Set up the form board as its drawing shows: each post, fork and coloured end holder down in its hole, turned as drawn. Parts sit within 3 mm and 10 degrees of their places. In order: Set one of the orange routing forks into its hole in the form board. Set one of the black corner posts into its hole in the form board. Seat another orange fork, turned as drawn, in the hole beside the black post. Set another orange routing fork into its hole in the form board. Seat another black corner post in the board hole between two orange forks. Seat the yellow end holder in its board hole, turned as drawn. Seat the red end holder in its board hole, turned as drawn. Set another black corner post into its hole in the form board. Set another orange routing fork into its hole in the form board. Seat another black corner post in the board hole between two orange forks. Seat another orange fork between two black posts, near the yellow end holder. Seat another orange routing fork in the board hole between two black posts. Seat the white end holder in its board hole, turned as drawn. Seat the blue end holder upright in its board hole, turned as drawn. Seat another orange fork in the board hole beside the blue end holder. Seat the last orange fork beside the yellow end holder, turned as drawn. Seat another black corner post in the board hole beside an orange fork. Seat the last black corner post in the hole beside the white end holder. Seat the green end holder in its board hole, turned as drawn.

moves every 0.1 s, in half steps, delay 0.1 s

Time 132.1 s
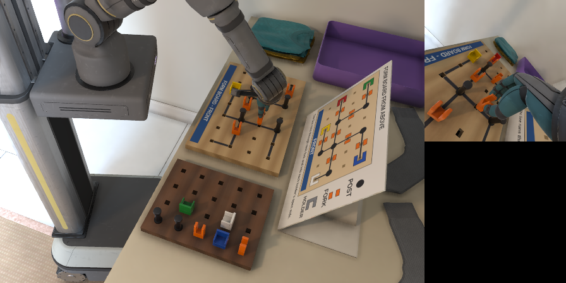C549 R548679440500600500534500594019t513522604i518554605m504554605e490576424

R497502497
hold
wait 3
R501504499500502500500
R501508499500508500500
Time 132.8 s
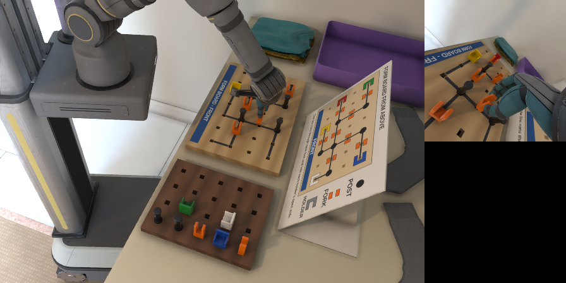C549 R547679440500600500534500594019t513522604i518554605m504554605e490576424

R501512499
R501514499500508500500
R501514499
R501514499
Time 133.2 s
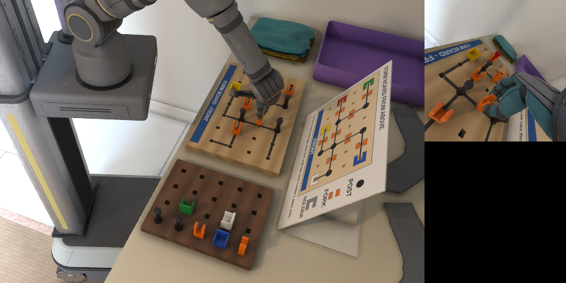C549 R548681440500600500538500592019t513522604i518554605m504554605e490576423

R500514497
R500516497
R500516497
R501516499
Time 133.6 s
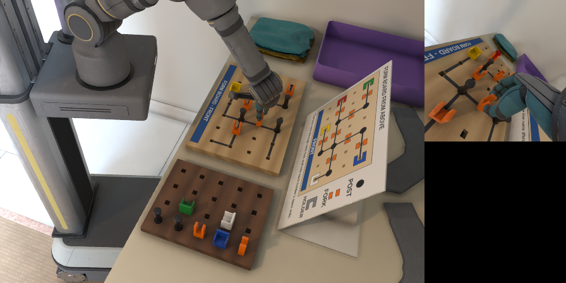C549 R548683440500600500539500592019t513522604i518554605m504554605e490577423

R501514499
hold
Rt501505499i500497499m500498499
Rt500499500i500499500m500499500
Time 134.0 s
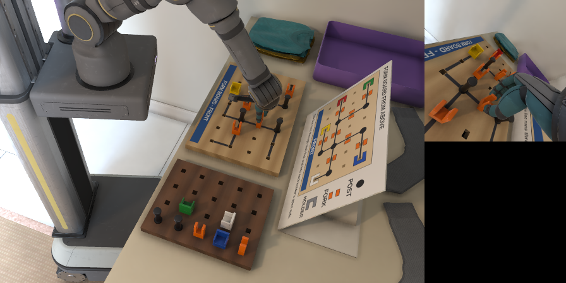C549 R548685441500600500539500592019t513522604i518554605m504554605e491578423

Ri500501500m500501500
Rt500498500i500502500m500502500
Rt500498500i500503500m500503500
Rt500497500i500503500m500503500
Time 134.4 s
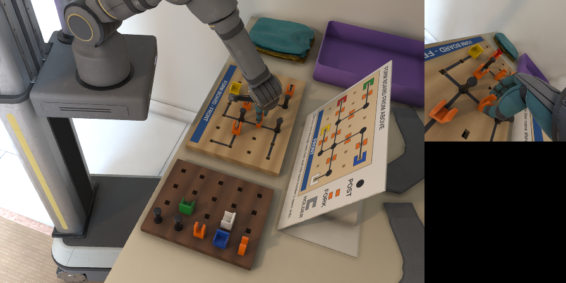C549 R548685441500600500539500592023t513520604i518556605m504556605e491578423

Rt500495500i500506500m500507500
Rt500497500
Rm500504500
hold
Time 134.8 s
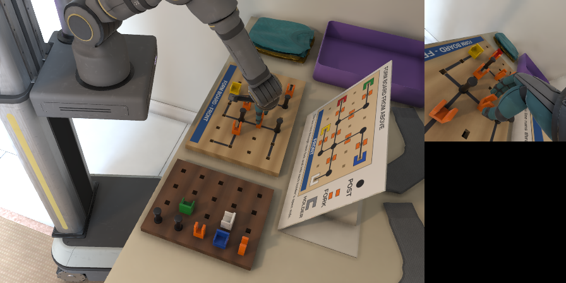C549 R548685441500600500539500592033t512516604i518562605m504562606e491579423

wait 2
R498478493t500497500i500503500m500502500e487482505
R495454485e478466507
R487440452500498500500e467460497
R474448419
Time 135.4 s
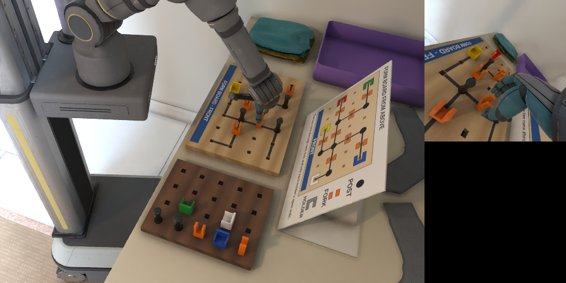C549 R547682440500600500539500592037t512515604i518564605m504564606e490577423

R466470387
R461486374
R459498367500498500500
R459502367
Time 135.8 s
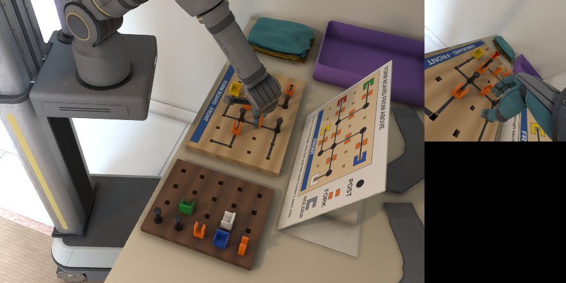C549 R543675425500600500538500593039t512514604i518565605m504565606e485573419

R459502367
R459504367500498500500e485520454
R459502367e485524454
R458504366500496500500e485530451
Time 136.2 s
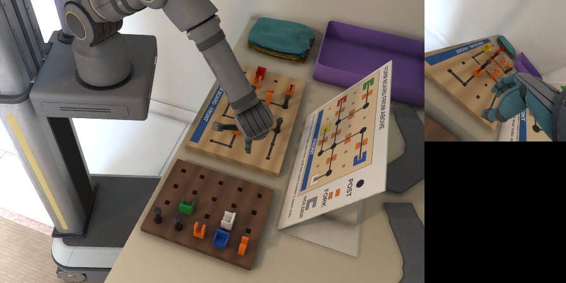C549 R536674404500600500537500593039t512514604i518565605m504565606e483576411

R458504366e487534455
R459504367e488540454
R461508368499498501500e488548454
R463510375
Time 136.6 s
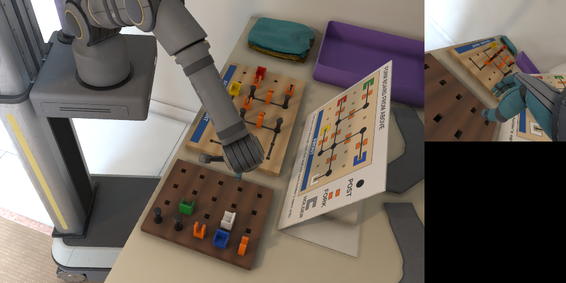C549 R529675382501600500535500593039t512514604i518565605m504565606e480583402

R468514394
R477516416e500546476
R485518443500498500500e504534487
R493518461
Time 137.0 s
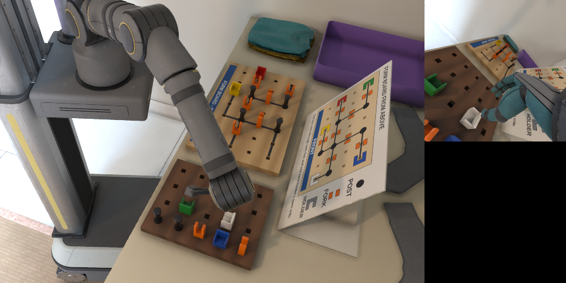C549 R522676364500600500535500594039t512514604i518565605m504565606e479594394

R496514477
hold
hold
hold
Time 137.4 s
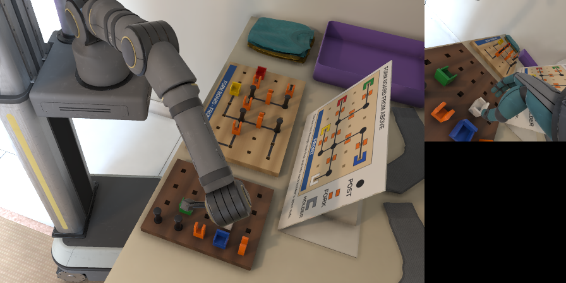C549 R521678360500600500534500594039t512514604i518565605m504565606e479599392

hold
hold
R504504496
R505504494
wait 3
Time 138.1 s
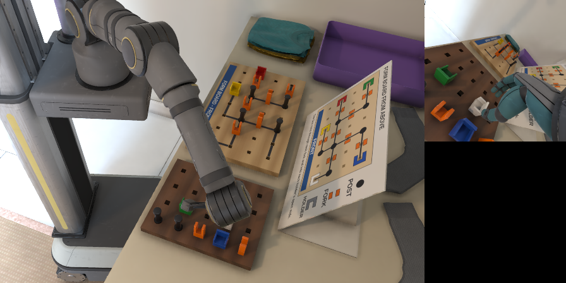C549 R521678359500600500534500594039t512514604i518565605m504565606e479599392

R504520496
R504538496
R504556496
R503558494t500503500i500497500m500497500
R503550494t500506500i500495500m500494500
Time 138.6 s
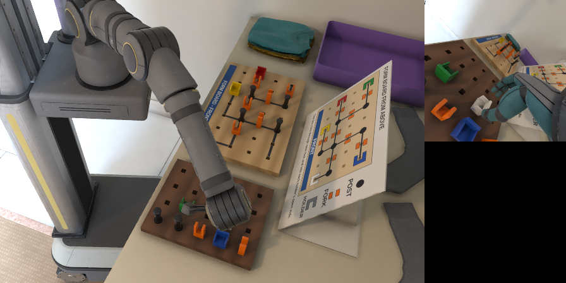C549 R522682359500600500534500594039t512514604i518565605m504565606e480603392

R503534494i500495500
Rt500505500i500495500m500494500
Rt500504500i500495500m500494500
Rt500499500i500495500m500499500
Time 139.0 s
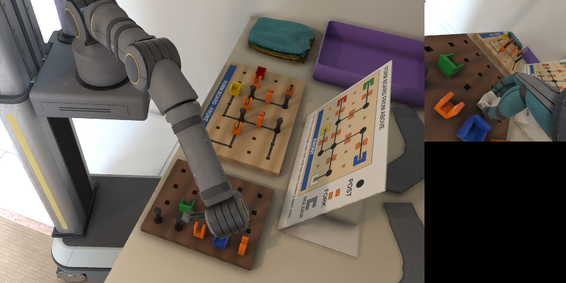C549 R522688359500600500534500594028t512519604i518560605m504559606e480607391

Rt500502499i500498499m500499499
Rt501509498i500496498m500498498
R503502494t502515497i499494498m500496498
R501480496i499493499m500495499
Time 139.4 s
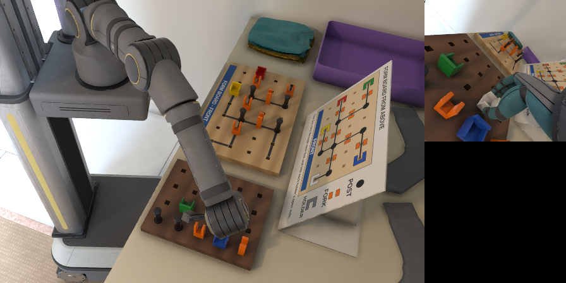C549 R522688359500600500534500594027t512518604i518558605m504558605e480607391

R501458496500504500500i499493499
R501446496500516500500t501513497i500491498
R503450497500532500500
R503456497501544501500m500495498
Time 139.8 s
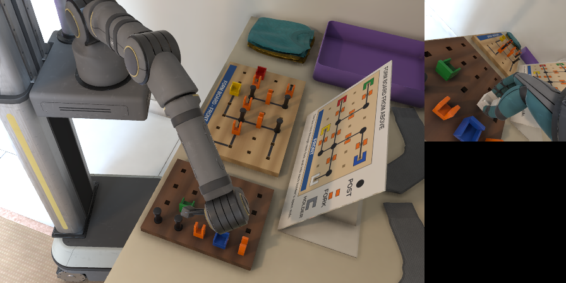C549 R522683359500600500536500593025t513520604i517558605m503558606e480602392

R504458501501550501500
R505460510501550501500
R505464521500550500500e477408536
R505472530501550499500e476410541
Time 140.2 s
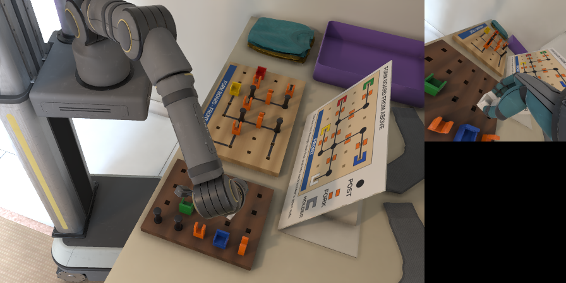C549 R522675360499600500559500581025t513520604i518558605m503558605e478591395

R506480535501550499500
R506488541500550500500
R506494544500550500500t500513497
R505498545500550500500
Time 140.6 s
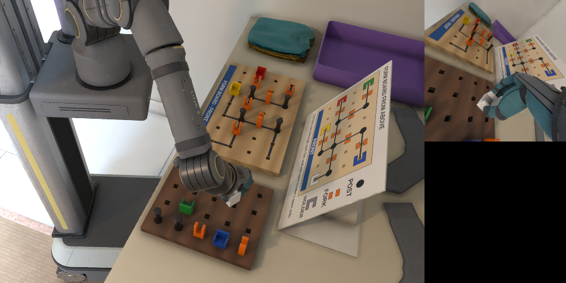C549 R523671366500600500579500561025t513520604i518558605m503558605e474578400

R502500545500550500500
R502502545500550500500
R502502545500550500500
R502502545500550500500
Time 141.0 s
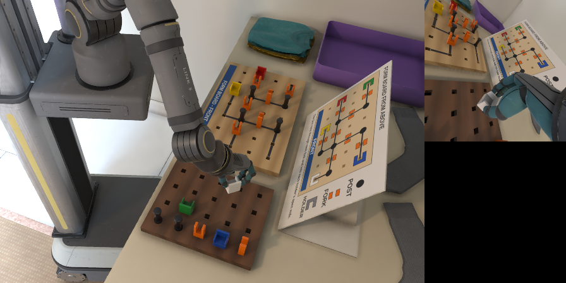C549 R523670374500600500593500536025t512520604i518558605m503558605e472570407

R500502544500550500500
R497502544501550501500
R498502547503550500500
R496502545501550499500
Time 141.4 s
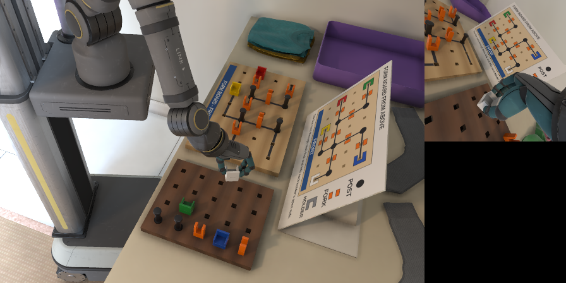C549 R523670381500600499600500507025t512520604i518558605m503558605e469563414

R496502545500550500500
R495502544500550500500
R493502546501550501500
R492502544501550501500
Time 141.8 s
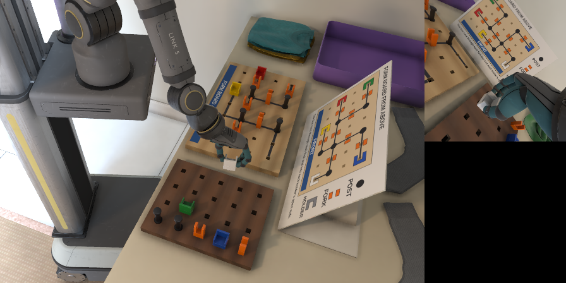C549 R522670390500600500598500479025t512520604i518558605m503558605e466559420

R490502543501552501500
R492502541500552500500
R492502541500552500500
R490502540500552500500
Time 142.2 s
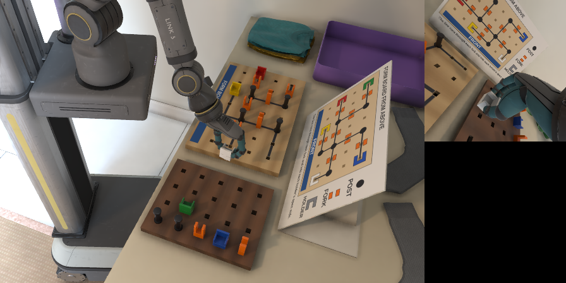C549 R521671398500600500588500452025t512520604i518558605m503558605e467556430

R490504540500552500500
R487506540500552500500
R489506541500550500500
R488508543500550500500
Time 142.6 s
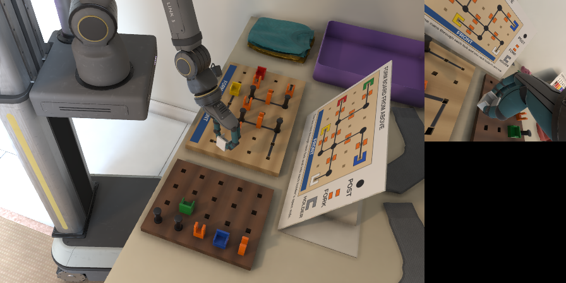C549 R519670405499600500570501429025t512520604i518558605m503558605e470556445

R488506543500550500500
R490506543499550499500
R495504544498550496500
R495506544498550496500
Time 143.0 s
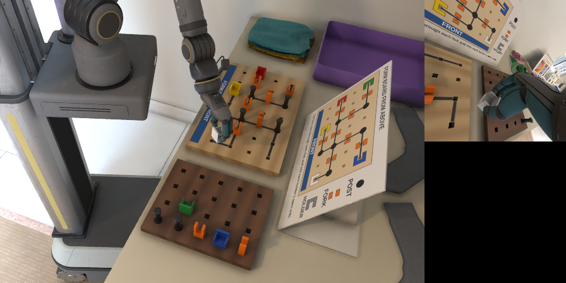C549 R516671412498600501547501412025t512520604i518558605m503558605e472565472

R489512541499552499500
R486520536500552500500
R484528529499552501500
R489532520500550500500
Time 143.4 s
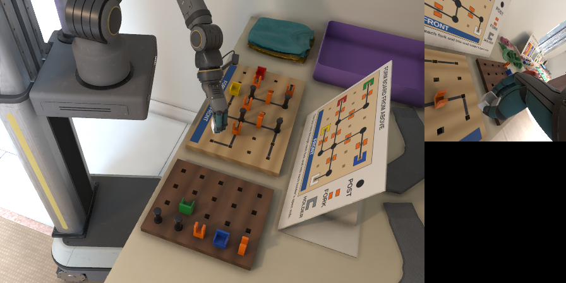C549 R515672420500600500520500402025t512520604i518558605m503558605e465589498

R493534513500550500500
R497532506501550501500
R499530501501550501500
R500528497501546501500
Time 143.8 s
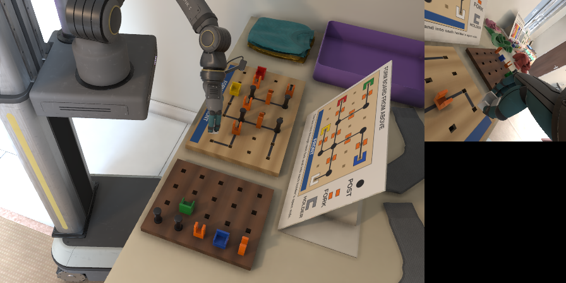C549 R513677423500600500492500400025t512520604i518558605m503558605e465602503

R500526497500542500500t499513497
R500526497500528500500
R500526497
R500520497
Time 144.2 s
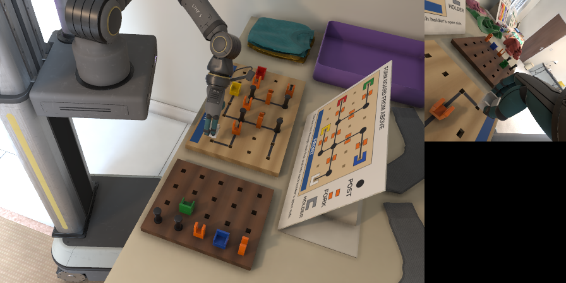C549 R513681423500600500468500405025t511520604i518558605m503558605e470607502

hold
hold
Rt502513497i499493498
hold
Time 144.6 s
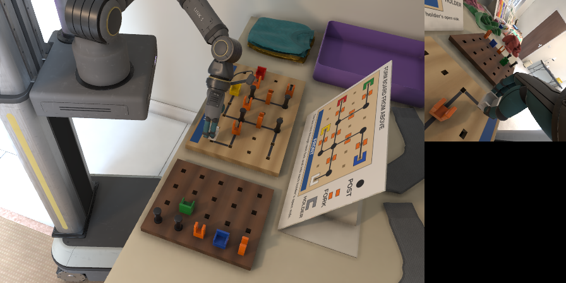C549 R513683423500600500466500406025t511520604i518558605m503558605e470608501

hold
hold
hold
R501502499
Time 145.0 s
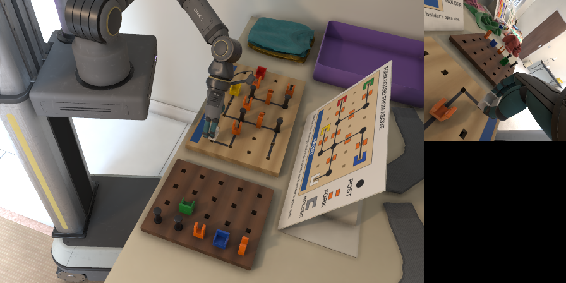C549 R513683423500600500466500406025t511520604i517558605m503558605e470608501

R500502500
hold
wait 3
R500506497500498500500
R500510497500496500500
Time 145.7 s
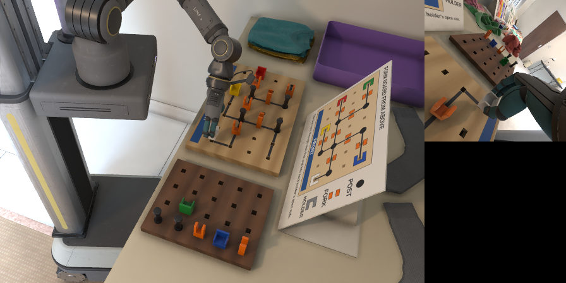C549 R513683424500600500466500406025t511520604i517558605m503558605e470608502

R499514499
R499516499
R499516499
R500516497
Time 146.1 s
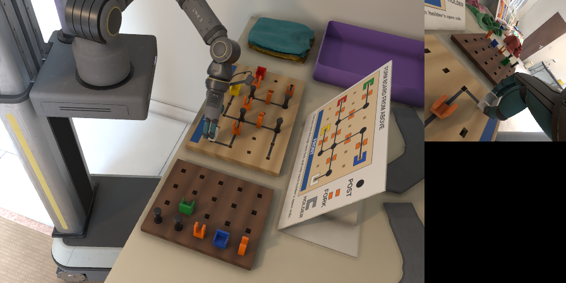C549 R513685424500600500468500405025t511520604i517558605m503558605e470609502

R503516497
R503516497
R501516499
R500516497
